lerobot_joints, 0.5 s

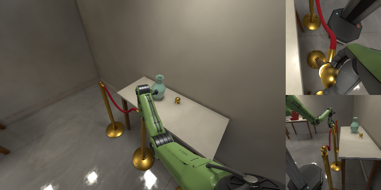R joints 37 -2 76 -113 -168, 602 -172 942, 59 -9 -80, -78 17 -60, 58, tips 15 10 125, 24 83 125, 7 83 125, -10 40 66. Torso joints 785. Base. Camera 130 -24 1547, 71 -21 -67, -28 -96 0
{"j1.pos": 37.4, "j2.pos": -1.8, "j3.pos": 75.9, "j4.pos": -113.2, "j5.pos": -167.9, "grip.pos": 61, "thumb_x.pos": 15.0, "thumb_y.pos": 9.7, "thumb_z.pos": 124.6, "index_x.pos": 23.9, "index_y.pos": 82.8, "index_z.pos": 125.2, "middle_x.pos": 6.6, "middle_y.pos": 83.1, "middle_z.pos": 124.9, "ring_x.pos": -10.0, "ring_y.pos": 39.9, "ring_z.pos": 66.1, "t1.pos": 784.5, "forward.pos": 0.0, "left.pos": 0.0, "turn_left.pos": 0.0}

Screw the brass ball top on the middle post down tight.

{"j1.pos": 37.6, "j2.pos": -1.7, "j3.pos": 75.7, "j4.pos": -113.2, "j5.pos": -167.8, "grip.pos": 50, "thumb_x.pos": 15.0, "thumb_y.pos": 14.7, "thumb_z.pos": 124.6, "index_x.pos": 23.9, "index_y.pos": 77.8, "index_z.pos": 125.2, "middle_x.pos": 6.6, "middle_y.pos": 78.1, "middle_z.pos": 124.9, "ring_x.pos": -10.2, "ring_y.pos": 39.9, "ring_z.pos": 65.4, "t1.pos": 784.5, "forward.pos": 0.0, "left.pos": 0.0, "turn_left.pos": 0.0}
